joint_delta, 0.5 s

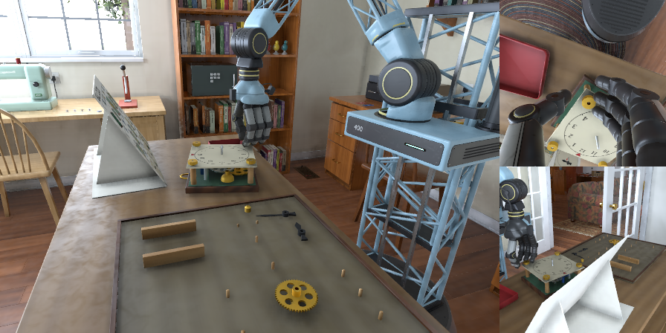R joints 79 34 64 129 -46 45 -82, 477 -210 102, 0 0 -100, -15 99 0, 37, tips 0 -31 176, 30 29 178, 0 29 178, -30 29 178. Torso joints 475. Base. Camera 912 663 396, -42 -83 -38, -89 45 2

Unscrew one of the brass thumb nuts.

R433440405501585452855492t500500500i500500500m500498500r500500500 B500500500
